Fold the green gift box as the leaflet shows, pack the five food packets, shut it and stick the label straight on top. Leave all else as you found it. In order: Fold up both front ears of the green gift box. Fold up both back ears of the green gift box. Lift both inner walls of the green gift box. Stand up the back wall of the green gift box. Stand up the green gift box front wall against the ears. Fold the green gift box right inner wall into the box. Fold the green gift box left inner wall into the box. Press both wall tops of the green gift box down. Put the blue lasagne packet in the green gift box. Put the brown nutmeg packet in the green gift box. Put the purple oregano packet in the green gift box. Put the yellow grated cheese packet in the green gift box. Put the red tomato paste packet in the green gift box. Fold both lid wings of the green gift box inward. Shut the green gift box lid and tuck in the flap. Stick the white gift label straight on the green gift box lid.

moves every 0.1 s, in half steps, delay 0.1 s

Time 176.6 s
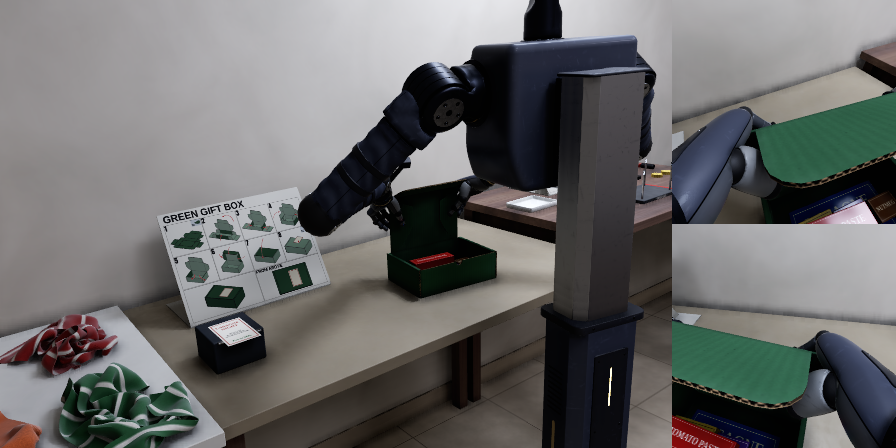C516 R577621679447582477458499591002t515541623i521558625m505558623r488559621l472558609e689572642 L540621661552582525542500409003t515460621i521443624m504442623r487442622l473441609e490582553

R500506498498492499500t501504499i500497499m500497499r500499500 L500506502498504500500t501495499i500503499m500501500r500501500l500499500
R500508500498482499500t500499500i500501500m500501500r500501500l500501500e499472521 L500506500498508500500t500499500i501500500m500499500r500499500l500498500
R502508501500482498500t500498500i500502500m500502500r500502500l500503500e499470521 L500508498498512500500t500501500i501498500m500498500r500498500l500497500
R504506501500484498500t500500499i500499500m500501500r500501500l500501500 L499506496500514500500t500498499i500501500m500500499r501500500l500499500
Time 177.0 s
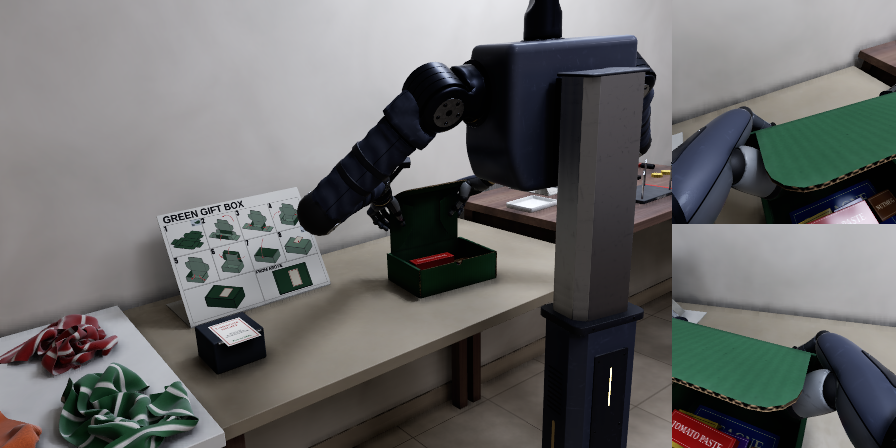C516 R577621679449582473452500588005t515539623i521559625m505559624r488559621l472558609e689569644 L540621660553582523540500408004t515462622i521443624m504442624r487443622l473442609e490581554

R506502499500486500500t500499500i500500499m500501500r500502500l500502500 L499502494500514500500t500500499i500500499m500499500r500499500l500499500
R508498498500486500500t500496500i500503500m500504500r500504500l500505500 L499500494500514500500t500502499i500498499m500496500r500496500l500496500
R508498500500486500500t499485501i500512500m500510501r500510500l499514500 L496500493500514500500t500512501i500489500m500489501r500485500l500491500
R509498502500486500500t499490500i499506500m500506501r500504500l500507500 L494498493500514500500t500509502i499492501m500493501r500491500l500491500
